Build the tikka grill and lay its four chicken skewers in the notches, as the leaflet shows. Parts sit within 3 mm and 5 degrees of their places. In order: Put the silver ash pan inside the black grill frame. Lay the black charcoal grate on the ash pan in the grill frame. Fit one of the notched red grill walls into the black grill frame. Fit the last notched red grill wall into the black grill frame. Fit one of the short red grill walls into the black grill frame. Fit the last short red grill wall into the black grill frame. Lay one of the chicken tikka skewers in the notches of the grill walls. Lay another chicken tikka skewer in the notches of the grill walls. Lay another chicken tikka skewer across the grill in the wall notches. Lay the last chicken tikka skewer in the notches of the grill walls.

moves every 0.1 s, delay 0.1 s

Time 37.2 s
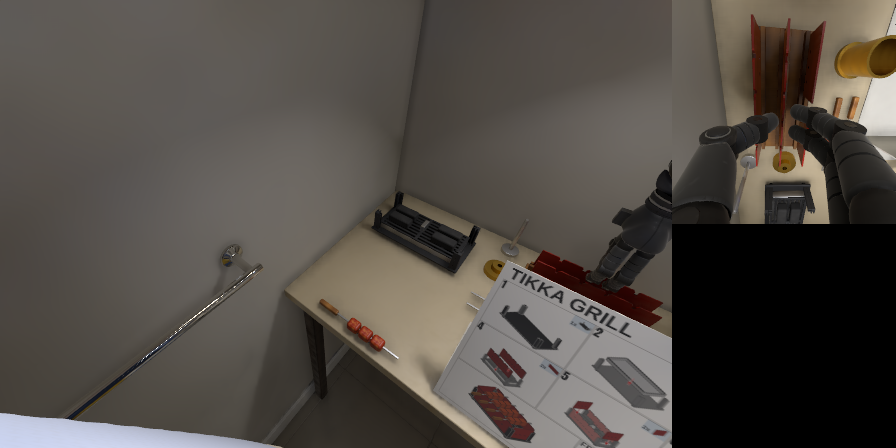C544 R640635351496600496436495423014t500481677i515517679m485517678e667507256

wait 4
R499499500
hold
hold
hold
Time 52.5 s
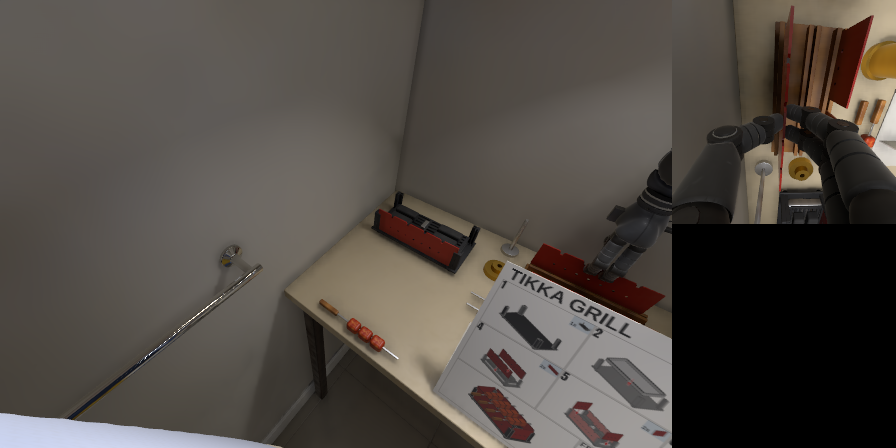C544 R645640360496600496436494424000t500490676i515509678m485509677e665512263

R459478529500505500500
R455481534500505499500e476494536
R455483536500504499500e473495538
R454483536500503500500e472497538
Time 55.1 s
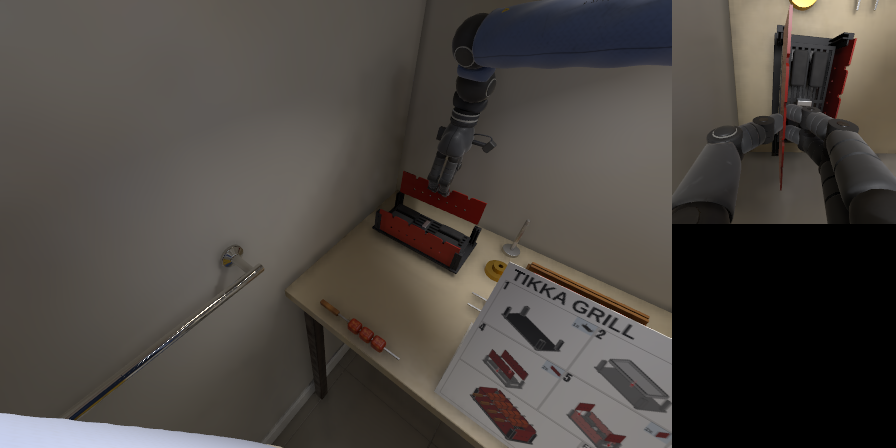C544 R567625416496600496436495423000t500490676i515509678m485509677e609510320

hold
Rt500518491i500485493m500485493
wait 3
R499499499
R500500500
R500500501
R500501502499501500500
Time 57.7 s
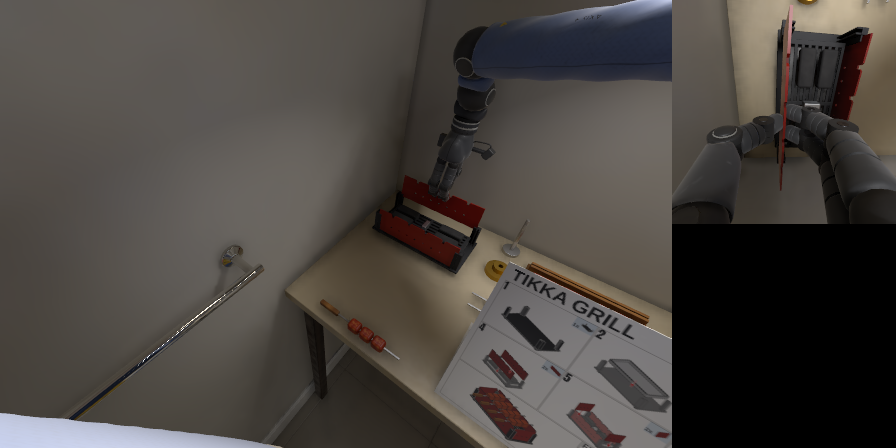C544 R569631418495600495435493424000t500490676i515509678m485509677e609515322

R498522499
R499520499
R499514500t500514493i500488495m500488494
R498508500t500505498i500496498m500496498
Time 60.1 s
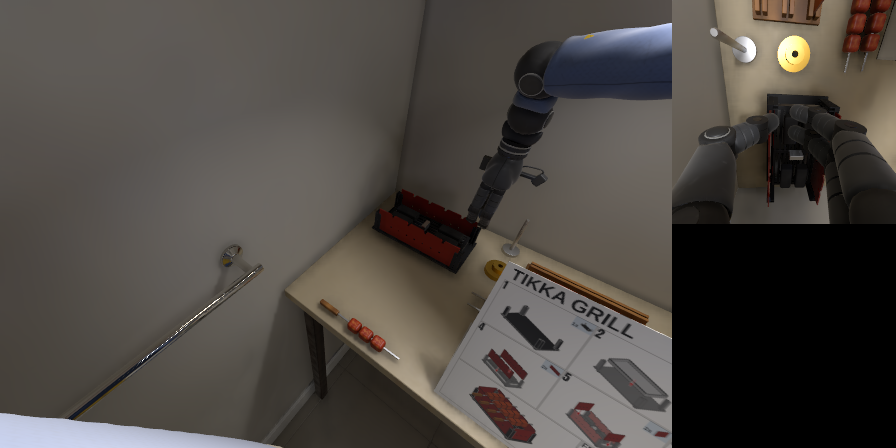C544 R588632395495600496435494424012t500482676i515517678m485517678e637511301

R534500454e534498461
R535502453e533501460
R534502454e531501460
R530502459e526501463
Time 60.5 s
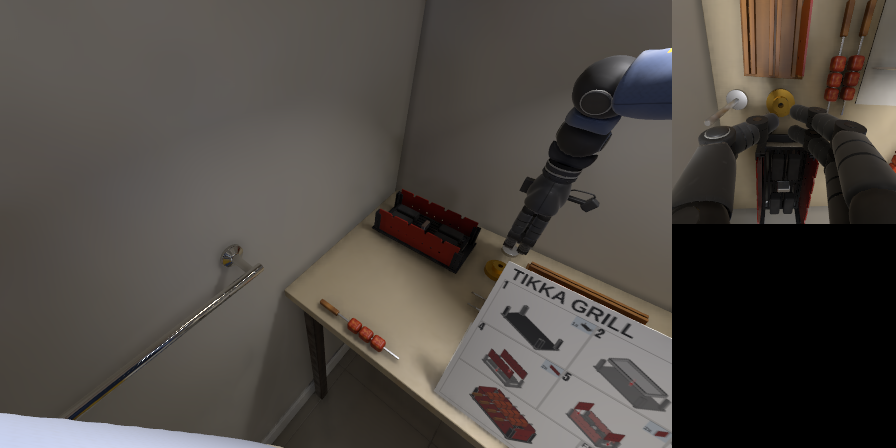C544 R606633372496600496436495423012t500482676i515517678m485517678e652508282

R526502464499499500500
R521502470
R516501477
R510500484500500499500
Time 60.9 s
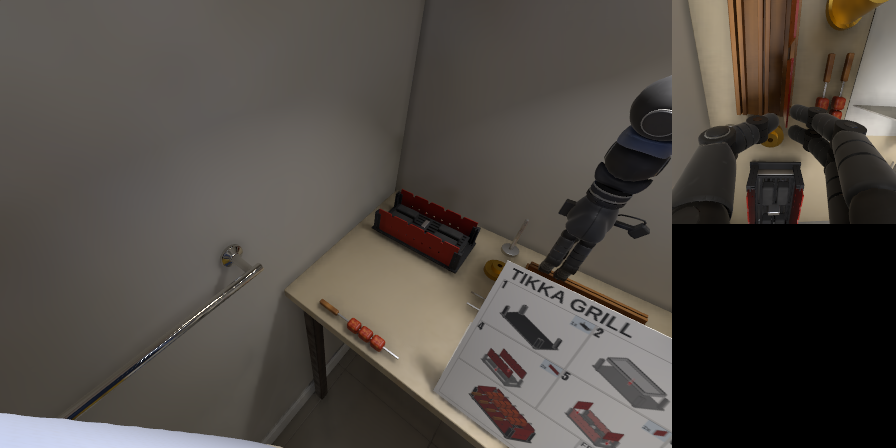C544 R618635356496600496437494423012t500482676i515517678m485517678e662509267

R506500490
hold
R499499499
hold
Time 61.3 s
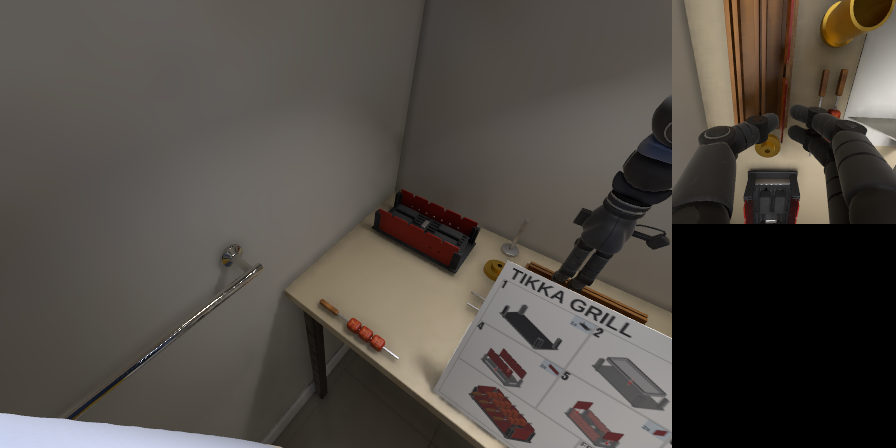C544 R622636352496600496437495423012t500482676i515517678m485517678e665509262

R499498499
hold
hold
hold
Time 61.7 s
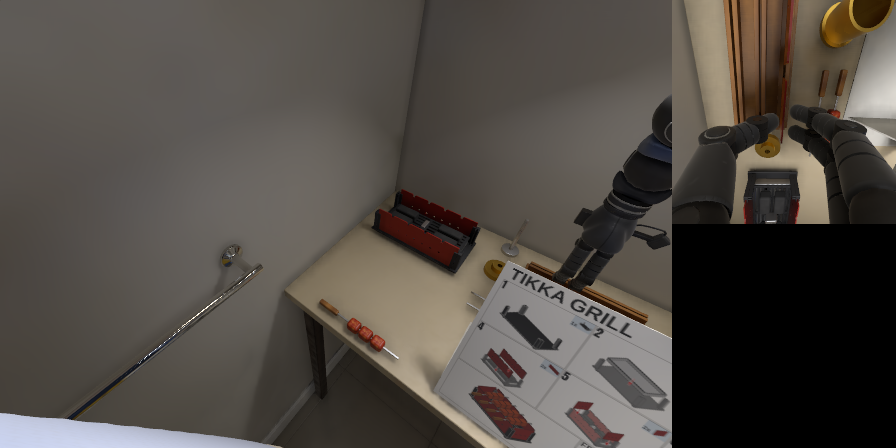C544 R622636351497600496437495423012t500482676i515517678m485517678e665509262

hold
hold
R497505501
R496512501
R496517501e500510508
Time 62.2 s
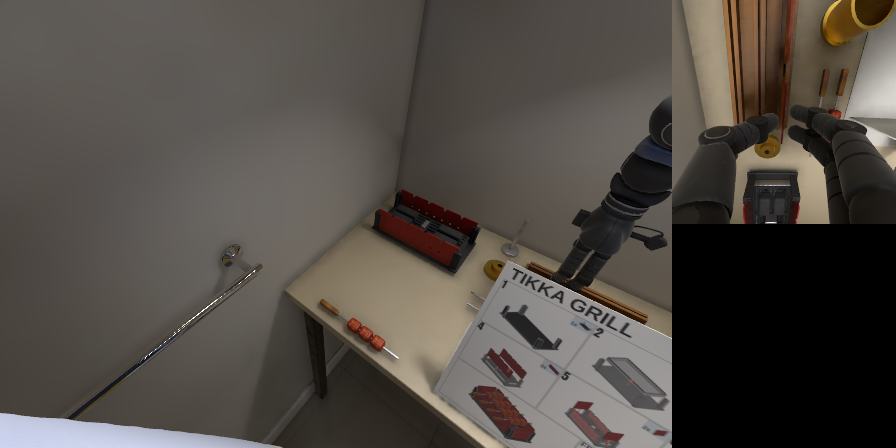C544 R621637352496600496437495423012t500482676i515517678m485517678e665510263

R498518500
R498514500
R498509499t500503500i500496500m500497500
R498503500t500504500i500495500m500496500
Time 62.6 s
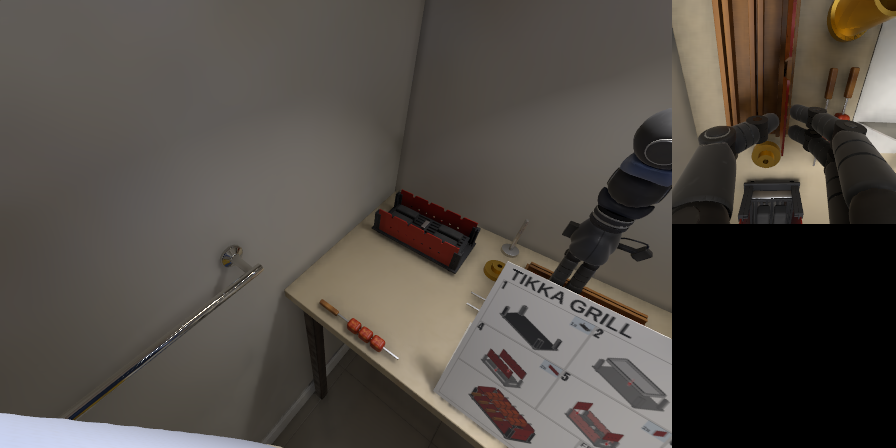C544 R621645352496600496437494423012t500482676i515517678m485516678e665514265

R499501499i500495500
Rt500504501i500495500m500496501
Rt500504501i500495500m500496501
R498499500t500504500i500495500m500496500
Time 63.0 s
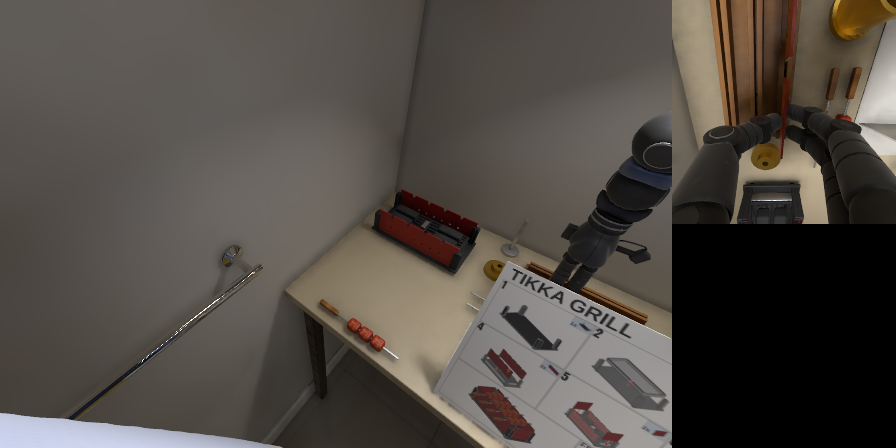C544 R621646352496600496437495423003t500486677i515511678m485512678e666515266

Rt500501499i500499499m500499499
Rt500508496i500494497m500494497
Rt500516492i500488494m500489495
R499497500t500521489i500484492m500485493
R499491500t500519490
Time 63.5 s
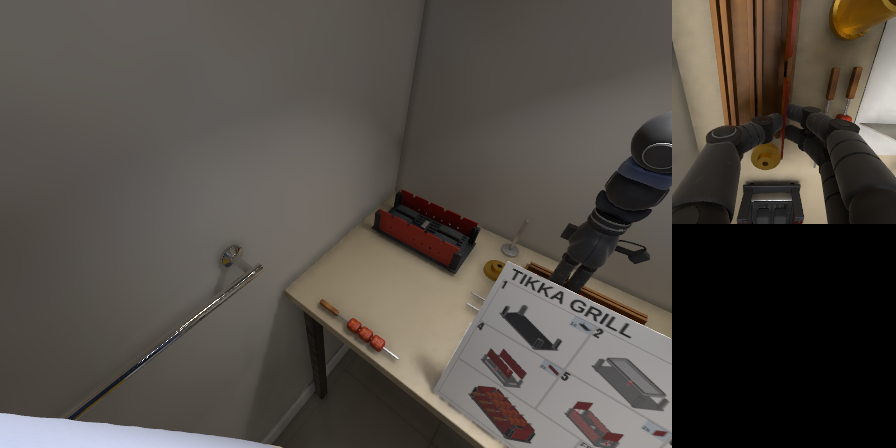C544 R621646352496600496437495423000t500489676i515510678m485510678e665515266

R497484501500502500500i500484493
R491480506500508500500
R485479513500516500500
R476480521499527499500e489497518
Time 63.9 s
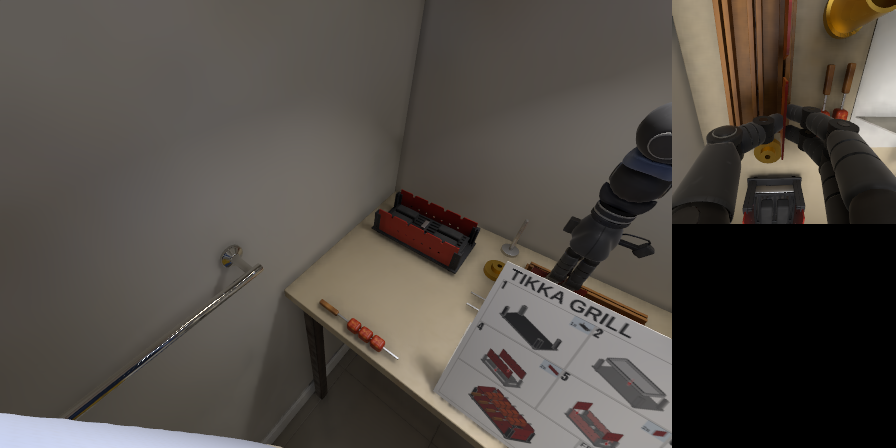C544 R620642353496600496435495425000t500490676i515509677m485509677e665513265

R469481527499536499500e486500524
R465482531500540499500e486504526
R465483532500542500500e486506526
R464483531500543500500e485508527
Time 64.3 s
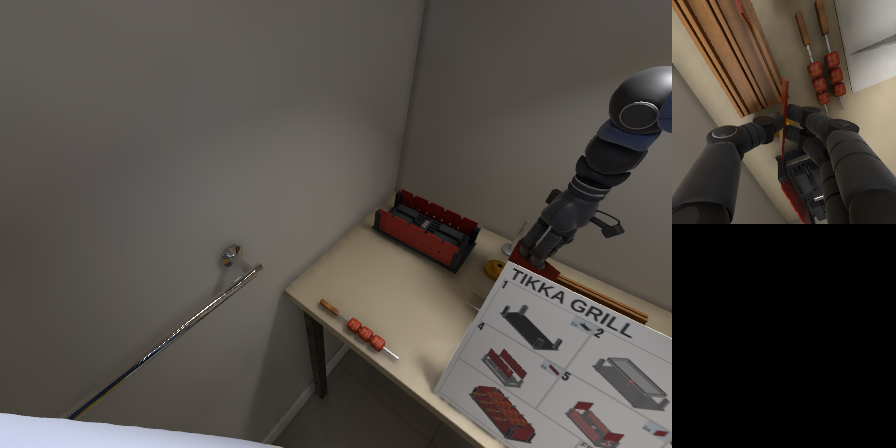C544 R610634362495600498409495460000t500490676i515509678m485509677e659512274

R465484530500542500500e482505528
R466485529500539500500e476491527
R469486527500536500500e475490525
R473488523500530499500e481498521
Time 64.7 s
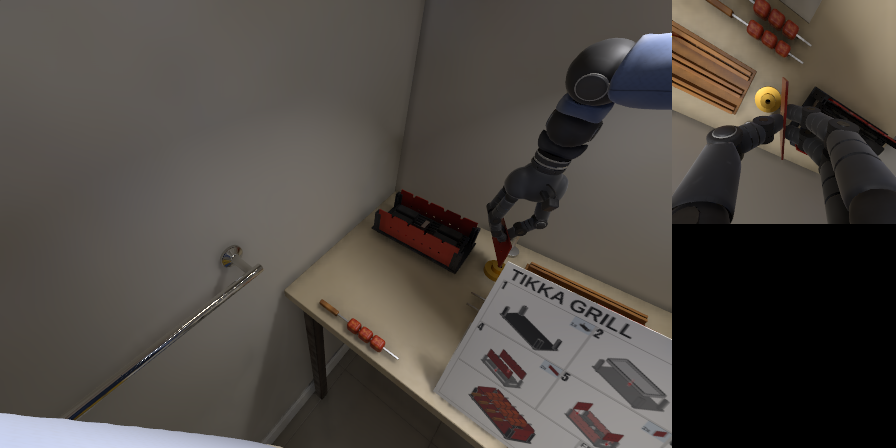C544 R593627378494600501404494528000t500490676i515509678m485509677e650511286

R479491518501523500500e487504517
R486494513501515500500
R491496507501509500500
R495497503
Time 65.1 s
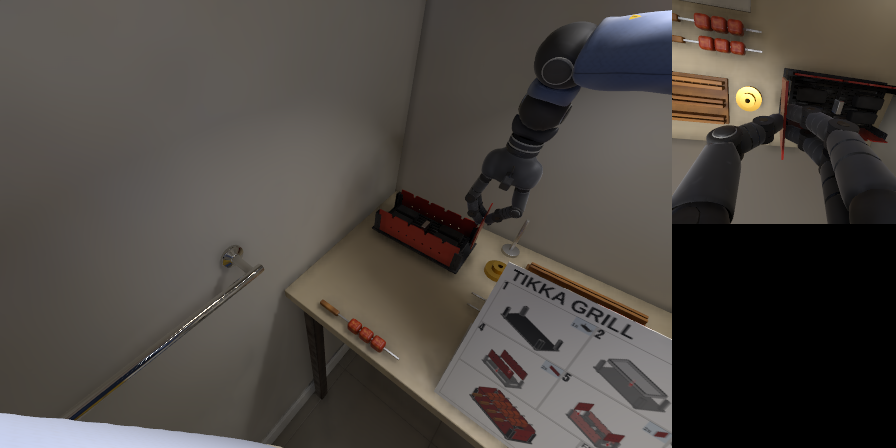C544 R585623386496600503420495560000t500490676i515509678m485509677e644510294

R498497500500501500500
R498498499
hold
hold
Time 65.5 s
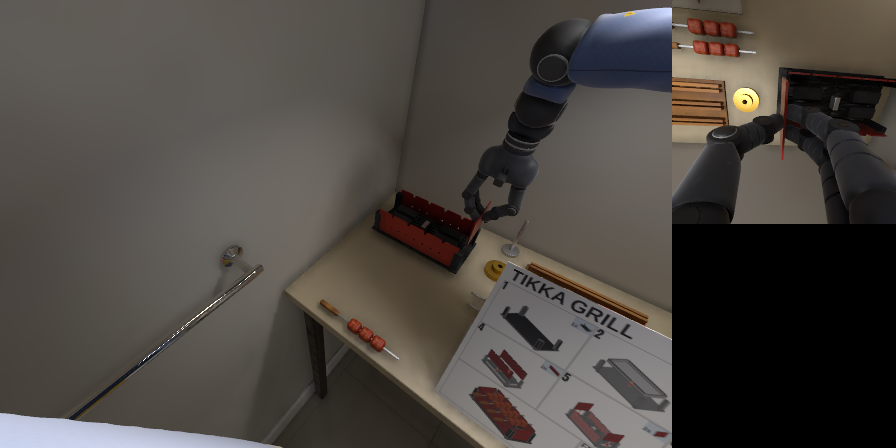C544 R583623387495600503423494563000t500490676i515509678m485509677e643511295

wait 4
R499499500
R499500500
R498501499500501500500
R498503499
R498504499501501500500
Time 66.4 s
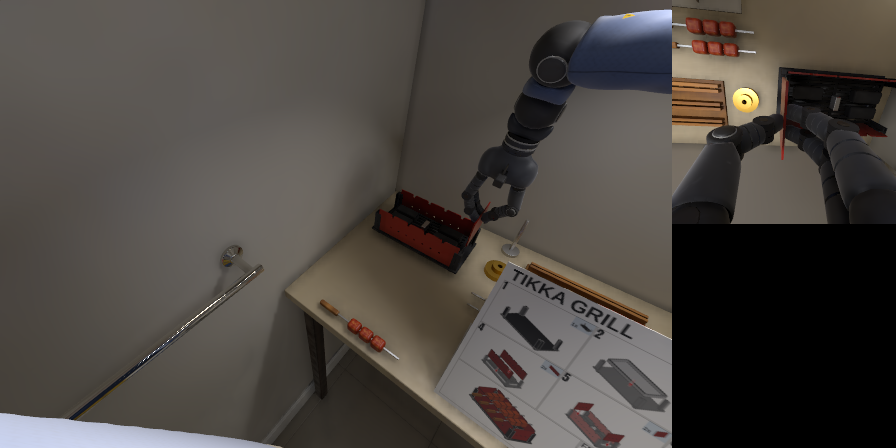C544 R583624387495600504423494564000t500490676i515509678m485509677e643511295

R498504498
R498503498501501500500
R498504499
R498504499i500483492m500486494
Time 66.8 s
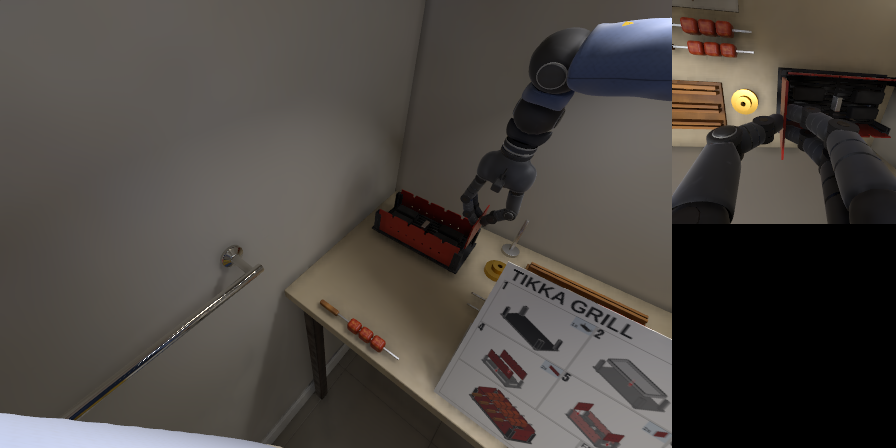C544 R583626387495600505424493565000t500490676i515509678m485509677e644513294

R498504499
R498503499501501500500
R498503499
R498503500
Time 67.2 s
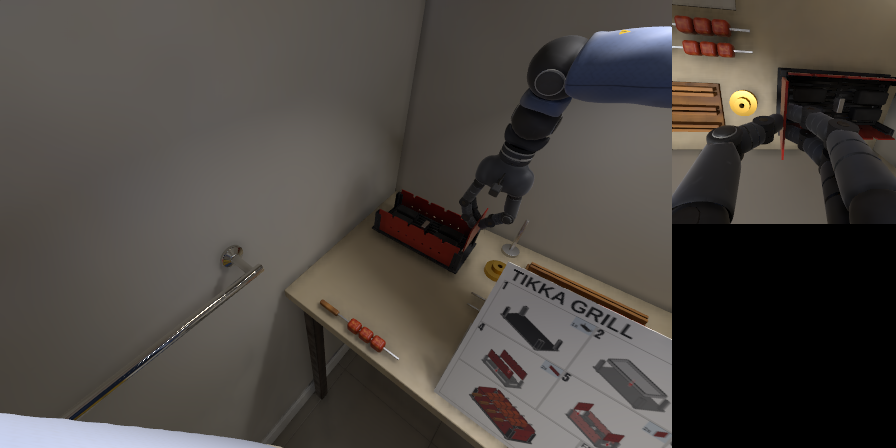C544 R583628386495600505424493565000t500490676i515509677m485509677e645515294

R498504500
R498504500
R499502499
R499501499
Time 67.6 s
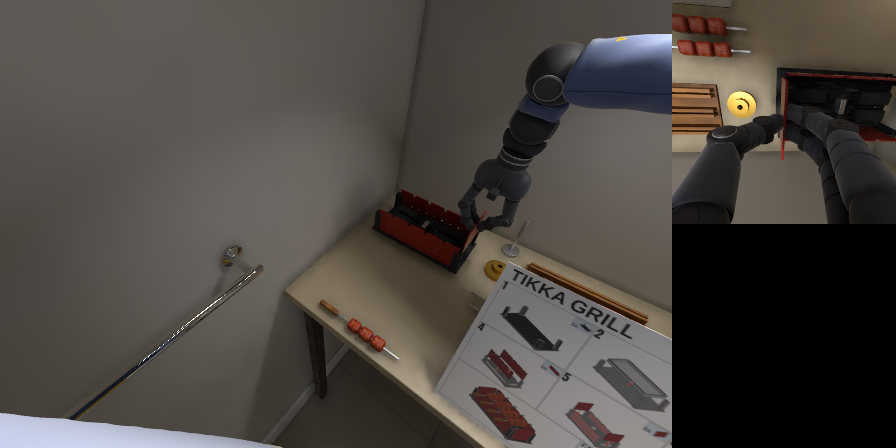C544 R583630387495600506425493565000t500490676i515509677m485509677e645516295

hold
hold
hold
R499504500
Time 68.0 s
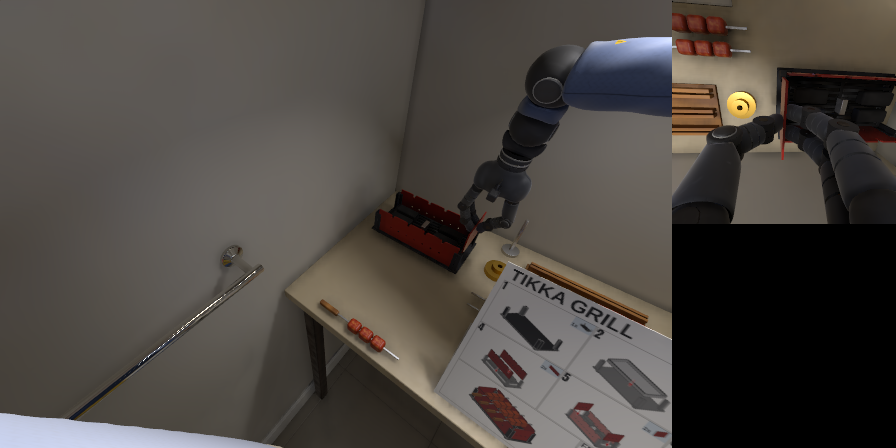C544 R583631386495600506425493565000t500490676i515509677m485509677e645517295

R499511500
R498518499e499511505
R498521499
R498519500
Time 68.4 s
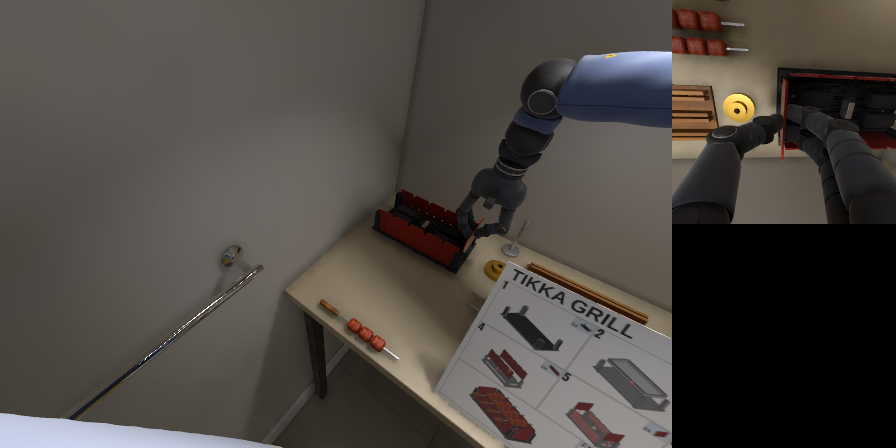C544 R583637386495600505425493565000t500490676i515509677m485509677e645519296

R499514500t500514494i500487495m500489496
R499509499t500505498i500496498m500496499
R499504499t500499500i500501500m500501500
R499501499t500498500i500502500m500502500
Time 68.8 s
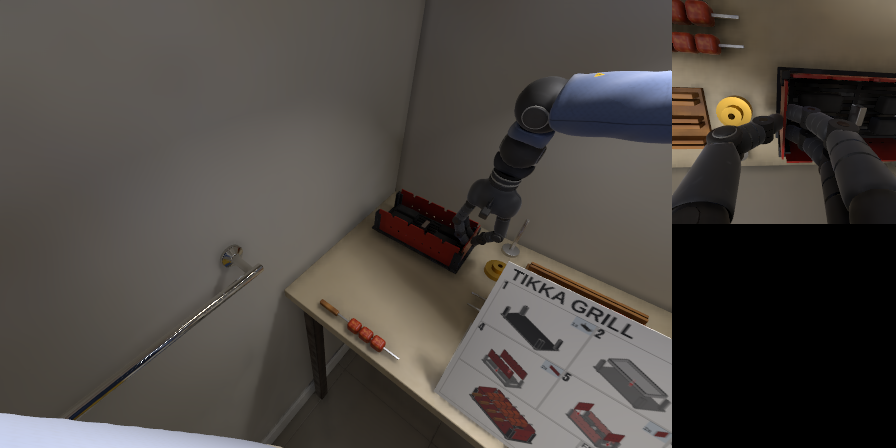C544 R583643386495600506425493565000t500489676i515510678m485510678e646523297

Rt500497500i500503500m500503500
Rt500496500i500504500m500504500
R498499500t500495500i500506500m500505500
Ri500504500
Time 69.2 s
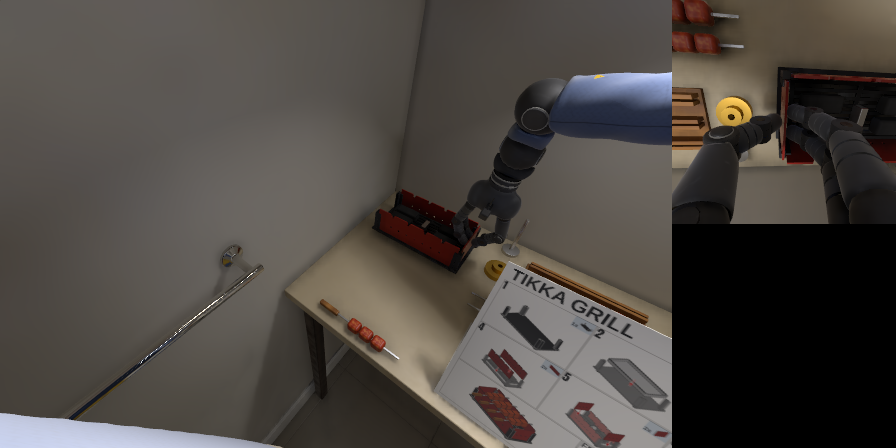C544 R583644386495600506425493565004t500486676i515512678m485513678e646524297

Ri500503500
hold
R499497499
R499491500
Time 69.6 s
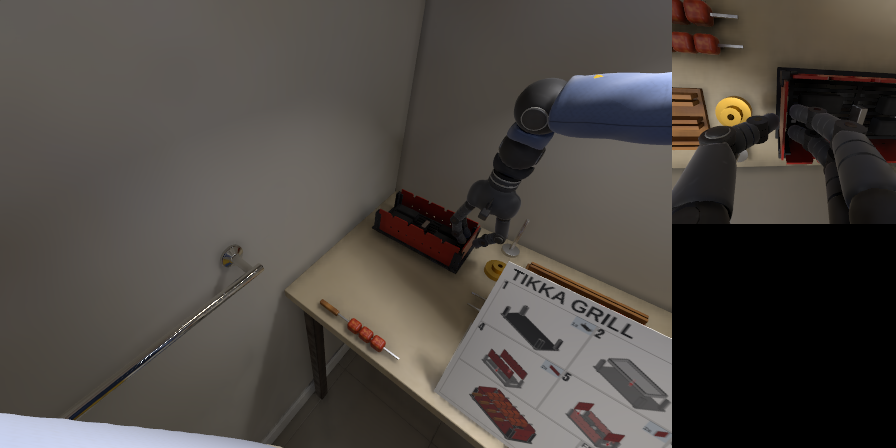C544 R583644386495600506425493565012t500482676i515517678m485517678e646524297

R501485498500498500500
R507480492500494500500
R516479484500488500500e510483482
R528482474499479500500
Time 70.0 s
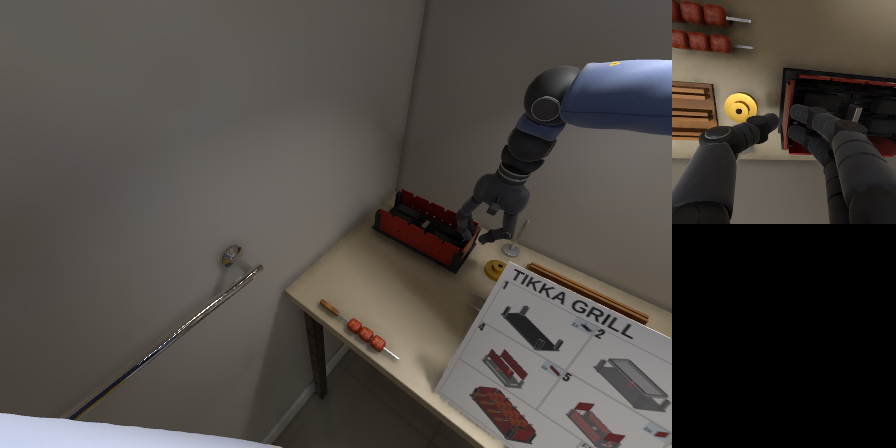C544 R585637384495600506421493560012t500482676i515517678m485517678e647521294

R538487467499473500500
R542492463500470500500
R543496462500469500500e523489461
R542498462499469500500e520490463
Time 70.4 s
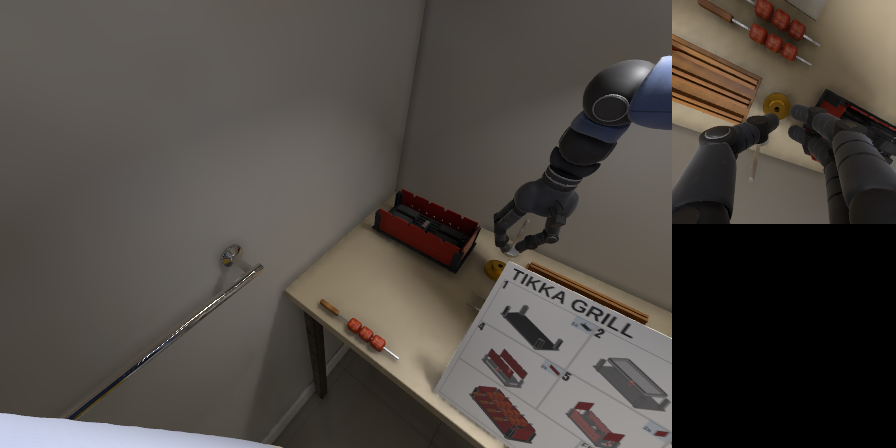C544 R602633370494600503403493524012t500482676i515517678m485517678e657514279

R541499462499469499500e518492464
R542501462499468499500e517494464
R542501461499468499500e516494463
R543501462500469500500e515495463
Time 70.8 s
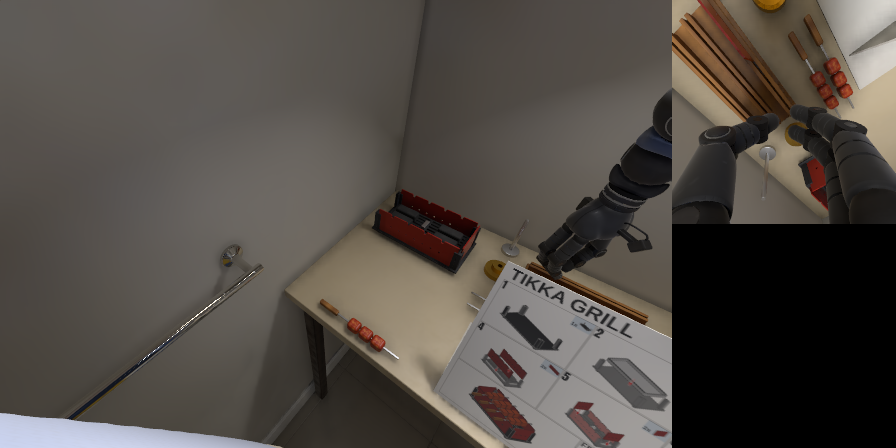C544 R619633356494600500402494483012t500482676i515517678m485517678e665509262

R541502463500470500500e513496464
R537501466500472499500
R532501470499475499500e513508471
R525501476499480499500e513515477
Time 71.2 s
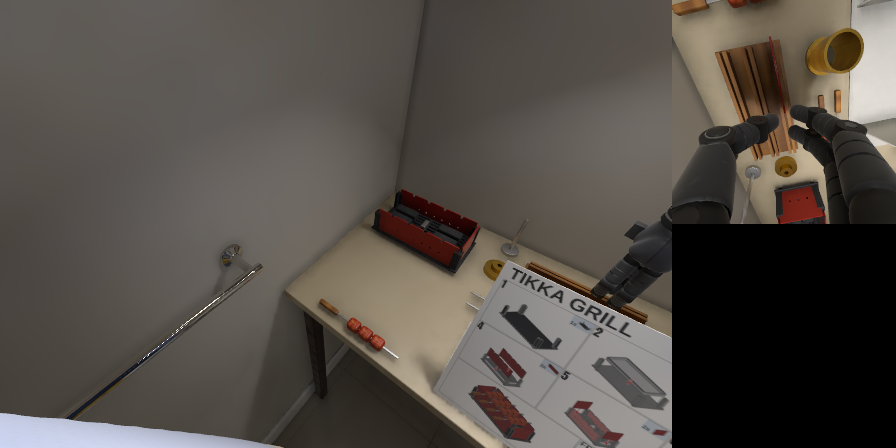C544 R639635338495600498422495438012t500482676i515517678m485517678e671507246

R519502482500485499500e509512483
R512500489500490499500
R506498493500494499500
hold
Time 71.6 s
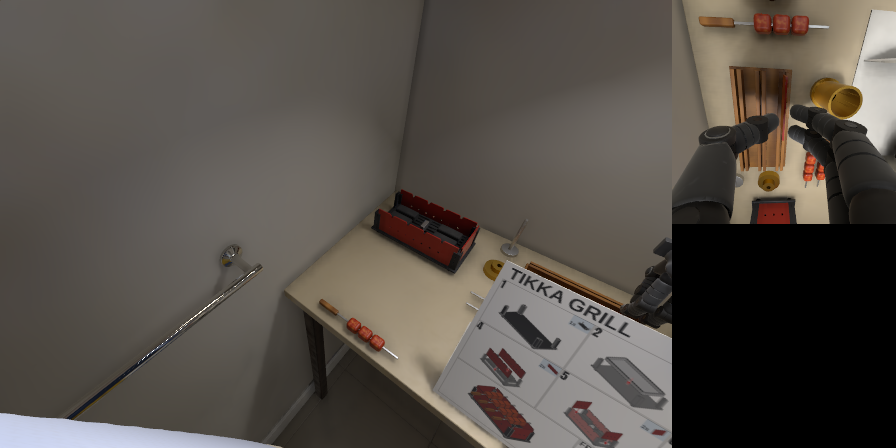C544 R646636331496600496436495423012t500482676i515517678m485517678e675511237

R499499499
R499499500
hold
hold
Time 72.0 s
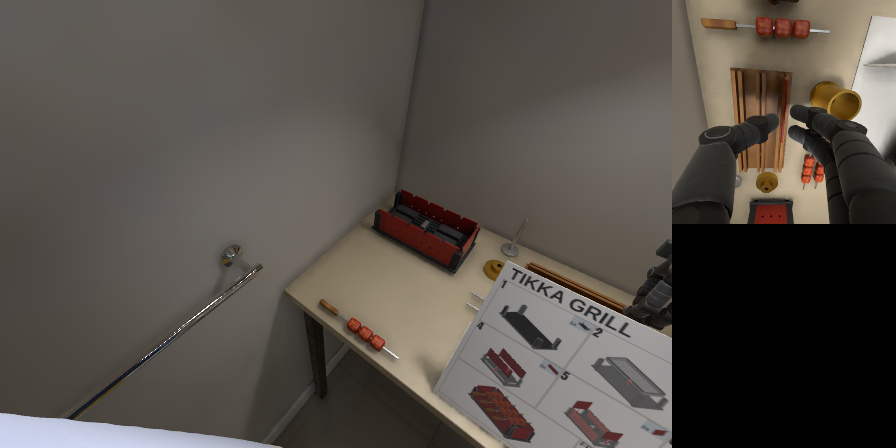C544 R647636331497600496437495423012t500482676i515517678m485517678e675511236

hold
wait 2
R497505500
R496512500
R496517499
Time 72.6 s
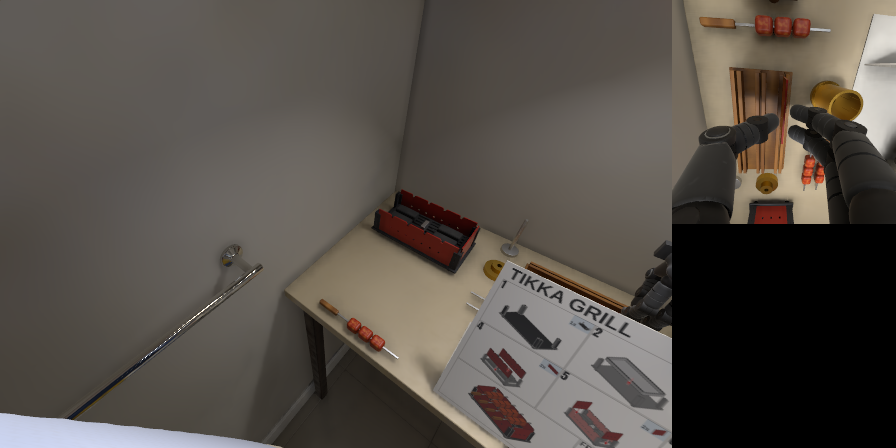C544 R647638331497600496437495423012t500482676i515517678m485517678e675511237

R498517499
R498514499
R498508500t500503500i500496500m500496500
R498503500t500504500m500495500
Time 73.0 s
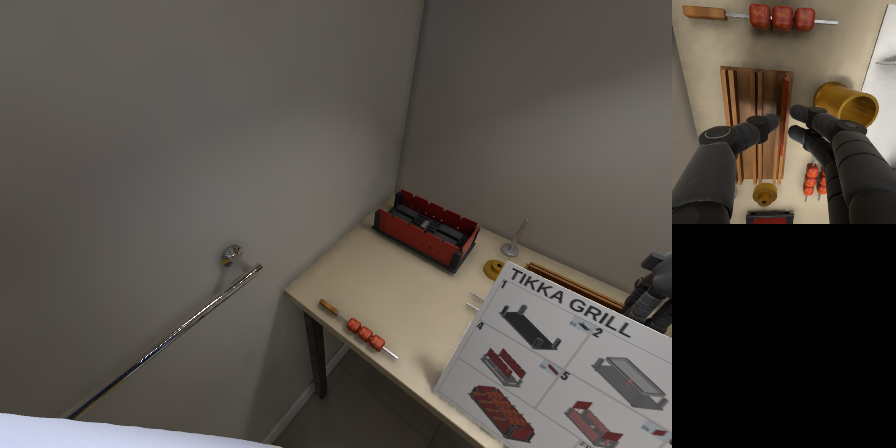C544 R646645331497600496437495423012t500482676i515517678m485517678e676515238

R499501500i500495500m500495500
Rt500504500i500495500m500495500
Rt500504500i500495500m500495500
R499499499t500504500i500495500m500495500
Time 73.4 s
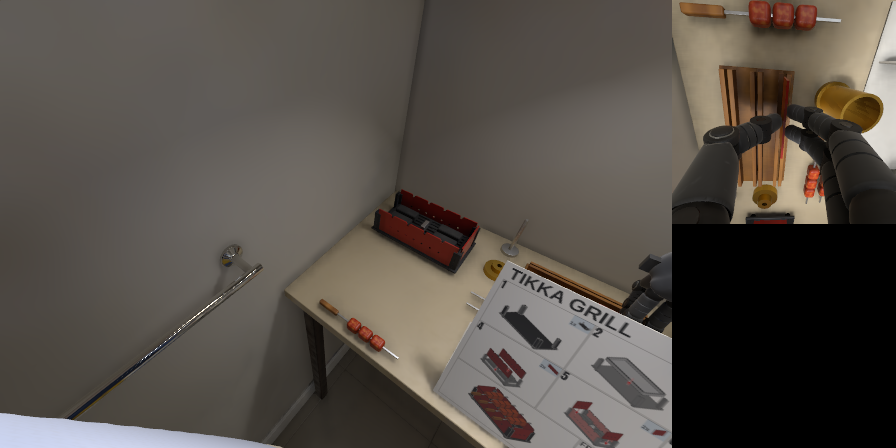C544 R646646331497600496437495423002t500487676i515512678m485511678e676516239

Rt500502499i500498499m500498499
Rt500510495i500492496m500492496
Rt500517491i500487493m500487493
R498497500t500519490i500485493m500485493
R498491500m500485493
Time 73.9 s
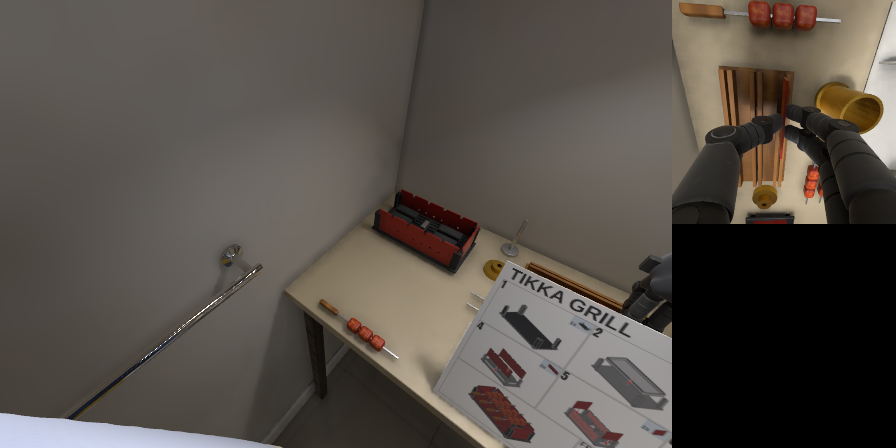C544 R646646331497600496437495423000t500488676i515509678m485509678e677516239

R497484501500501500500
R490479507500504500500t500518491e495489506
R480476516500507500500
R468476527499512500500
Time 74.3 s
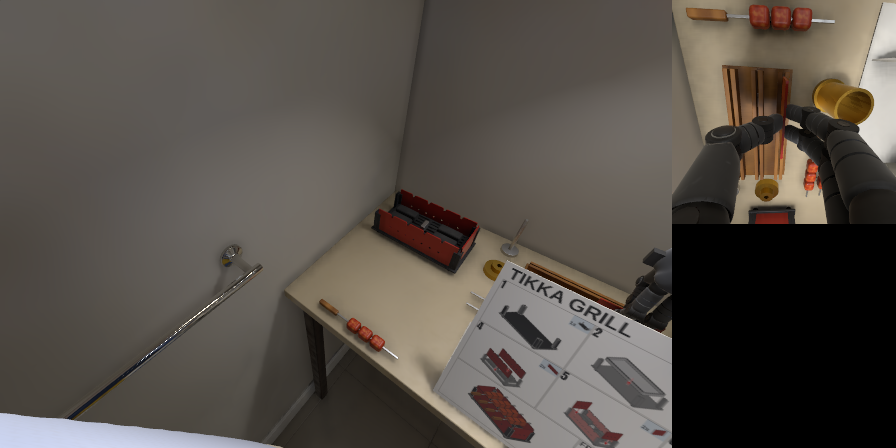C544 R645641332496600496435495424000t500489675i515509677m485509677e675513239

R459479534499516500500
R454481538500517499500e482494541
R453482539500518499500e480492541
R453482538500518500500e480496541
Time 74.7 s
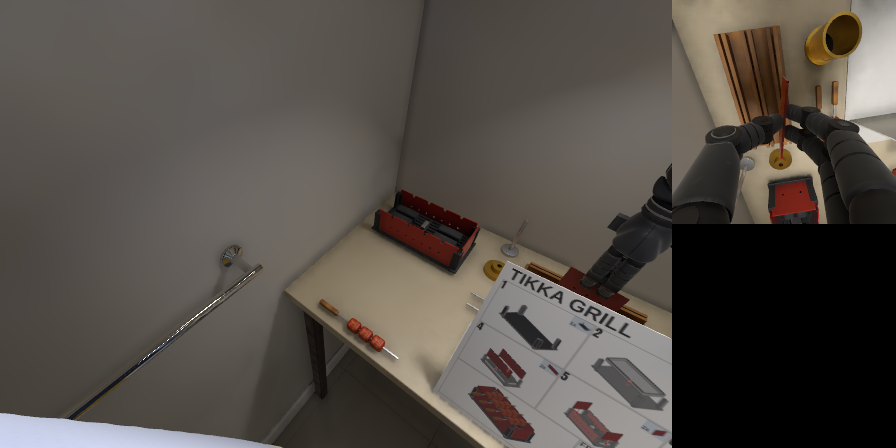C544 R629632346496600497420495440000t500489675i515509677m485509677e669509253

R453482539500518500500e479499541
R454485539500518500500e478501540
R452486539501518500500e476502540
R452486539501519500500e473500540
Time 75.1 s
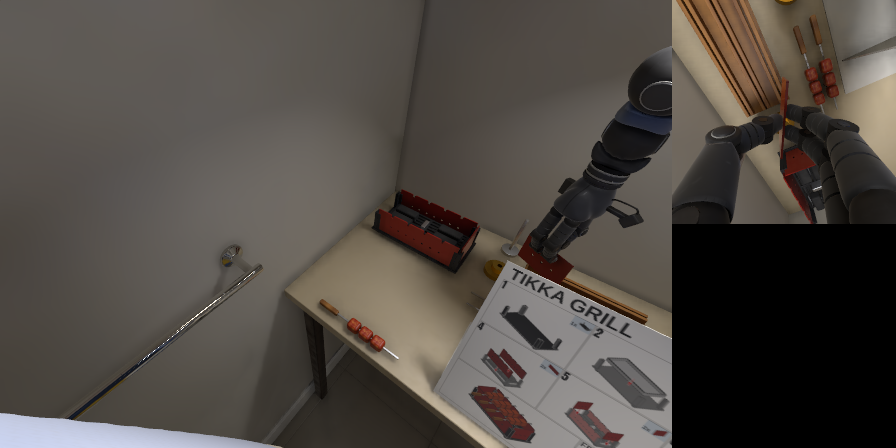C544 R609625363495600497407495464000t500489675i515509677m485509677e659507272

R453487539500519500500e471502540
R452490539500519500500e467499540
R451493540501519500500e460491540
R451494540501519500500e460495539
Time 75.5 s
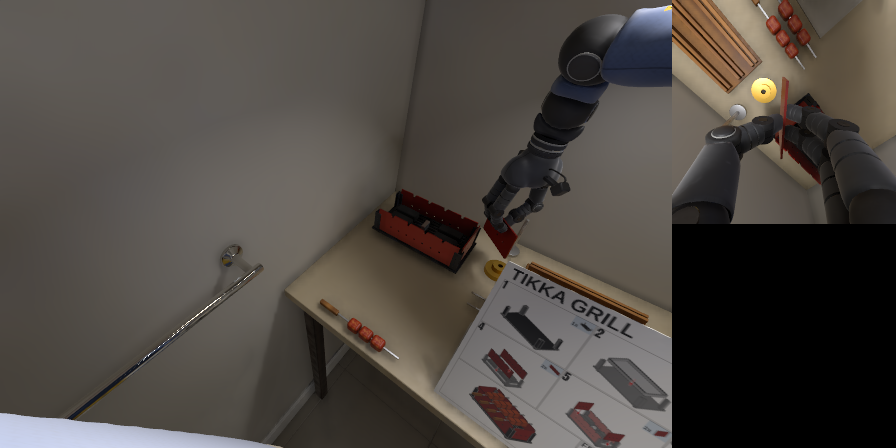C544 R589620380495600499400495492000t500489675i515509677m485509677e645506290

R451495539501519500500e462505538
R452497540501520500500e462512538
R452497540501520500500e460513537
R451498540501520500500e453508536
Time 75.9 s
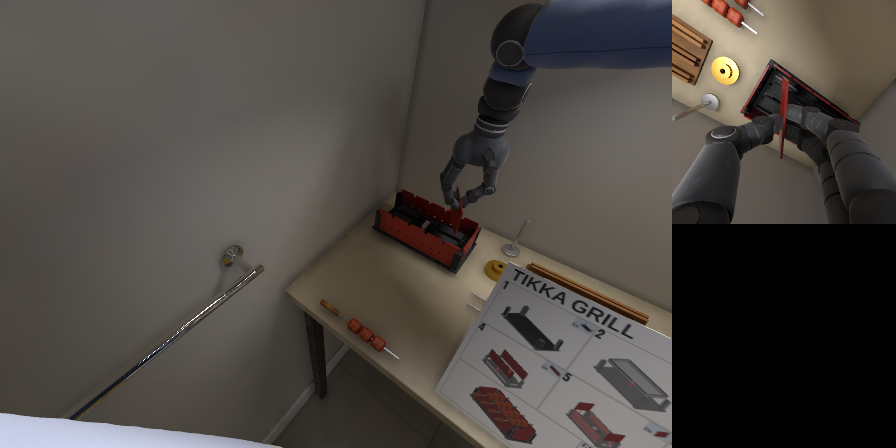C544 R571619395495600500402495518000t500489675i515509677m485509677e628506306

R452499539501519500500e448501533
R454500537501518500500e450505530
R458502534501516499500e454513528
R467506527501514499500e464518523
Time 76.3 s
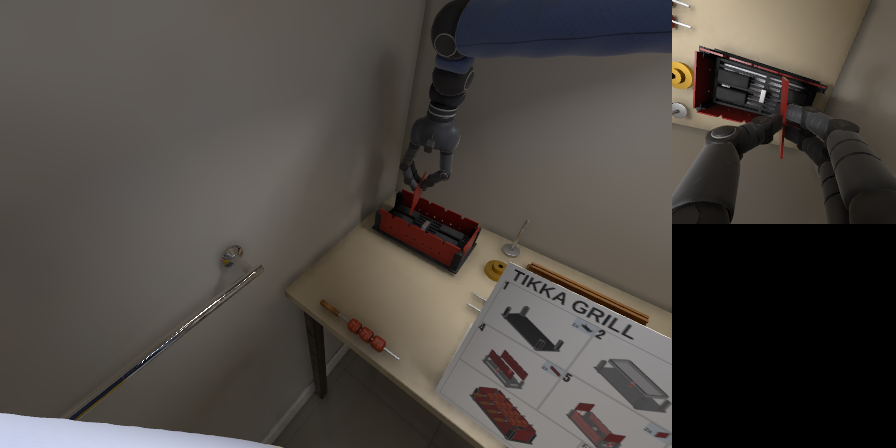C544 R548619415495600502413495549000t500489675i515509677m485509677e606507320

R475507521501511500500e473516517
R484506513501507500500
R491503506501504500500
R495500502
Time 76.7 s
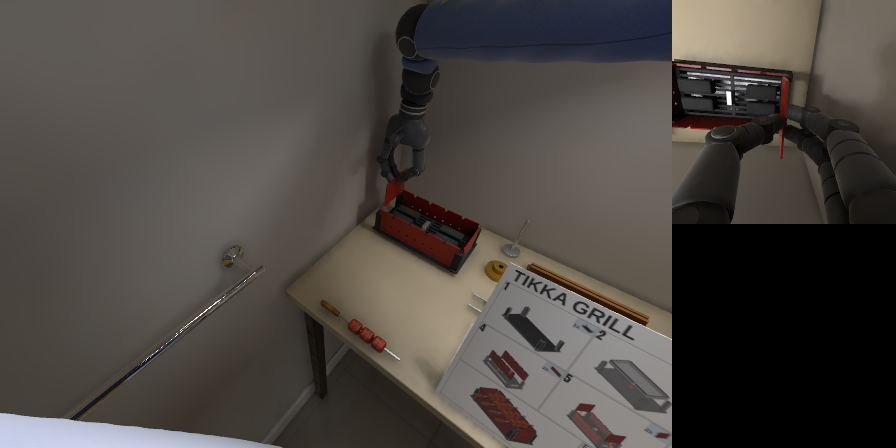C544 R538622424496600503422495562000t500489675i515509677m485509677e593513328

hold
hold
hold
hold
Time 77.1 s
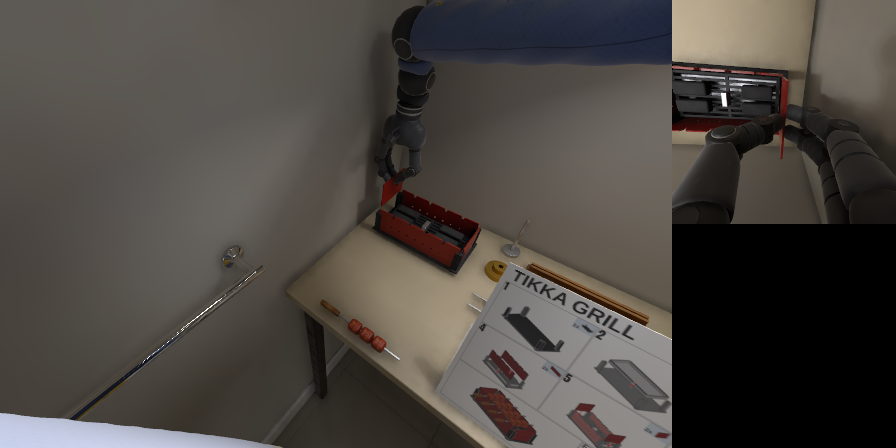C544 R536623425496600503423495564000t500489675i515509677m485509677e592514329

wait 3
R499499500
R499500500
R499502500
R499503500501500500500
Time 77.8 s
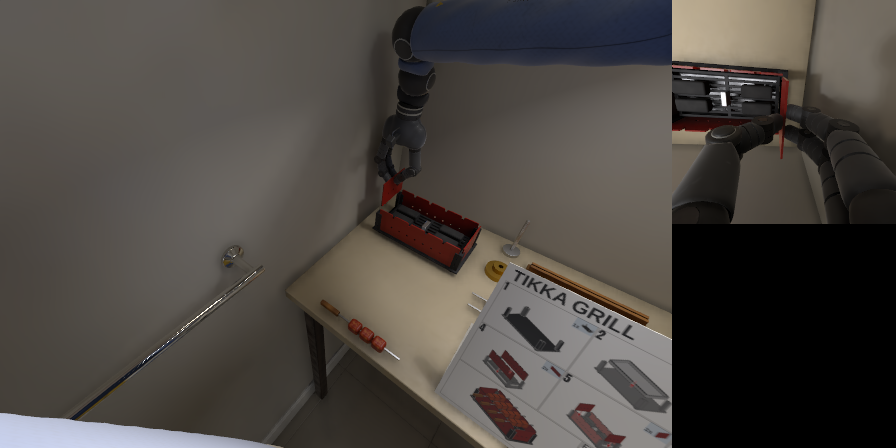C544 R536623425496600503423494564000t500489675i515509677m485509677e592514329

R499503500
R499503500501500501500
R498504501
R498504501
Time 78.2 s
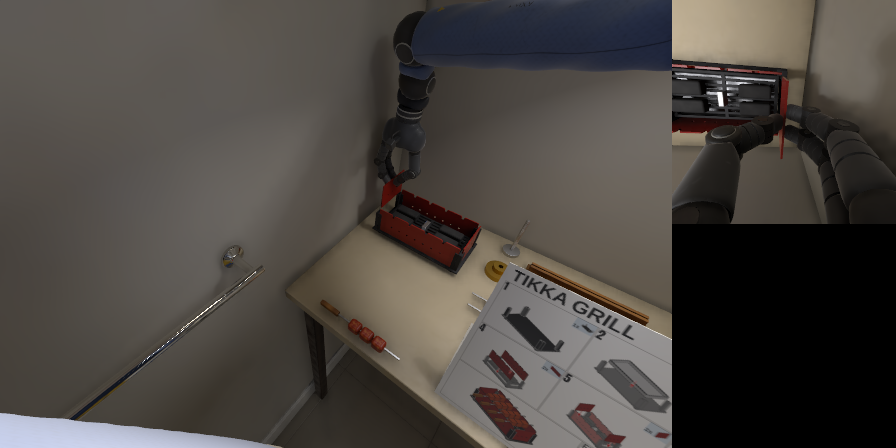C544 R536625426495600505423493564000t500489675i515509677m485509677e593515329

R498504501501500500500
R499503500
R499503500
R499503500
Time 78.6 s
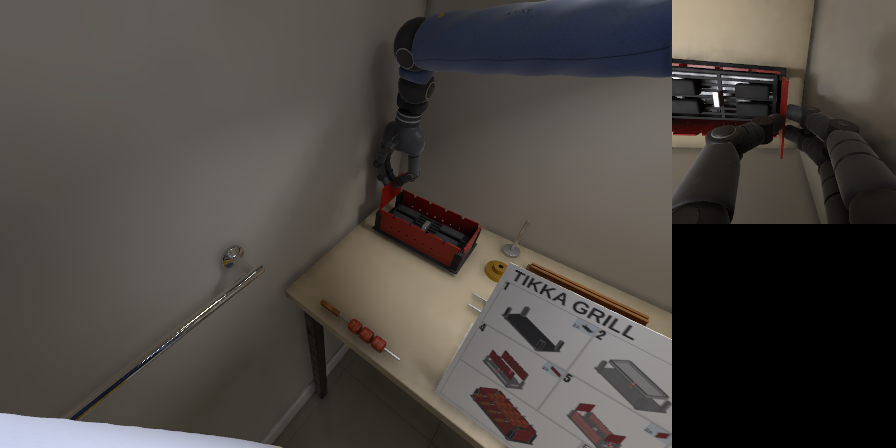C544 R536628427495600506423492564000t500489675i515509677m485509677e594517329

R499504499
R499504499
R499503499
R499502499
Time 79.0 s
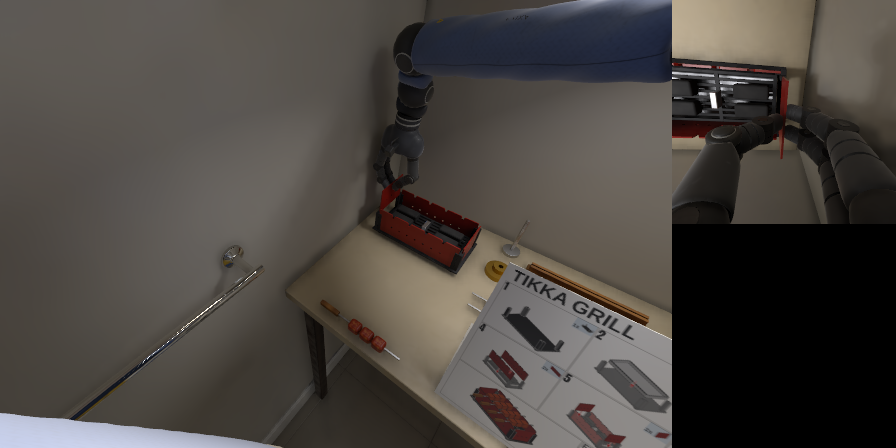C544 R536630427495600506423492564000t500489675i515509677m485509677e594518329

R499501499
hold
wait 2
R499504499
R499511499
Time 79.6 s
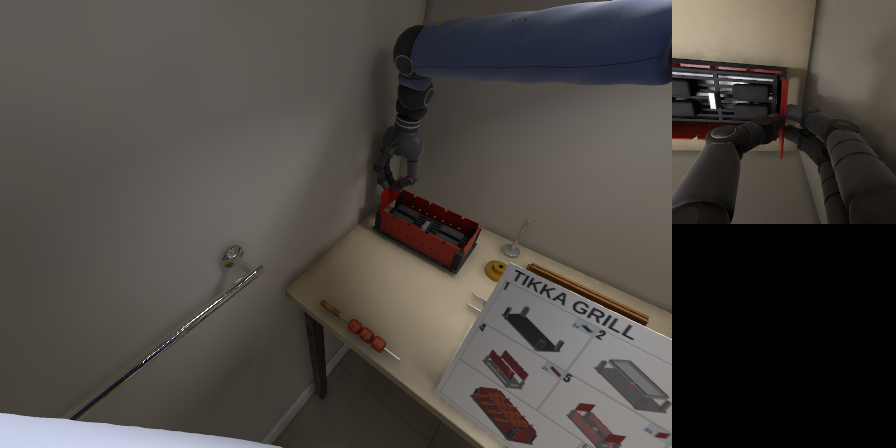C544 R536631427495600506423492564000t500489675i515509677m485509677e594519330

R499519499
R499522500e498515504
R499520500e497513504
R499514499t500514494i500489496m500489495
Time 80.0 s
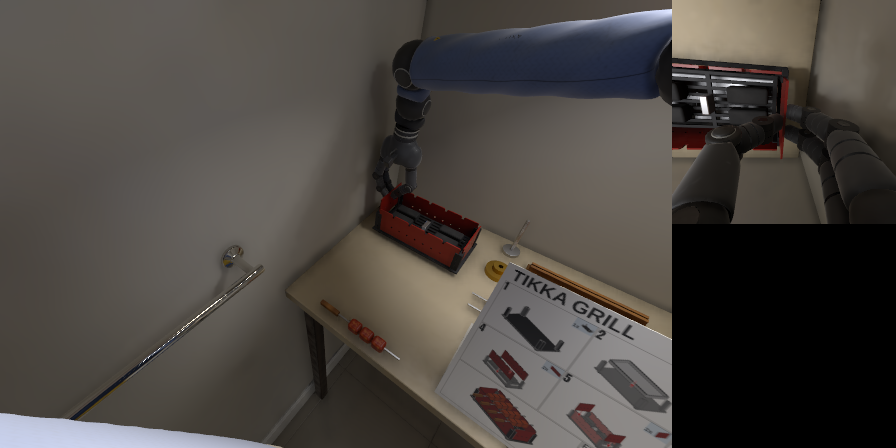C544 R536637427495600505423492564000t500489675i515509677m485509677e594524331

R499508499t500505498i500496498m500496498
R499505499t500499500i500501500m500501500
Rt500498500i500502500m500502500
Rt500497500i500503500m500503500
